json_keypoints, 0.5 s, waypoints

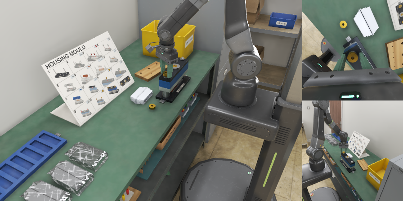R 388 44 145, 1 0 -100, 87 -49 1, 42. Base. Camera -60 1014 761, 39 -71 -59, -88 -47 -2
{"arm": {"points": [387.7, 43.8, 264.8, 361.4, 58.8, 144.6, 415.3, 28.7, 144.9]}, "base": [0.0, 0.0, 0.000]}

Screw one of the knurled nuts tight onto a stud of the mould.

{"arm": {"points": [387.4, 44.2, 264.2, 363.7, 24.7, 144.1, 412.4, 62.8, 144.2]}}
